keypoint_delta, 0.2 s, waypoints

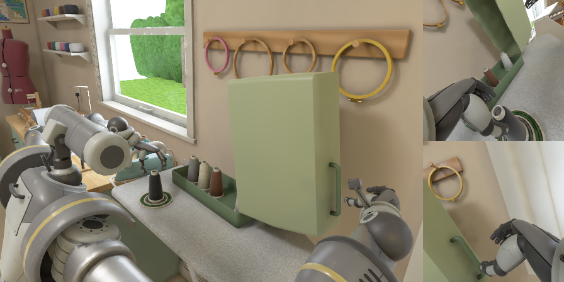R 326 327 560, -16 40 90, 95 -19 25, 44, tips 12 11 104, 18 68 105, 4 68 105, -10 68 102, -24 70 91. L -211 465 987, 17 97 -18, -97 14 -18, 53, tips 12 -6 105, 18 -72 106, 3 -72 105, -10 -72 102, -23 -74 92. Camera 1478, 0 34 94, 100 -1 0

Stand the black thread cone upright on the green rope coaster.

R500501501496500498505499500t500499500i500499501m500500500r500500500l500500500 L476445503504499501495501499t500500500i500501500m500500500r500500500l500500500
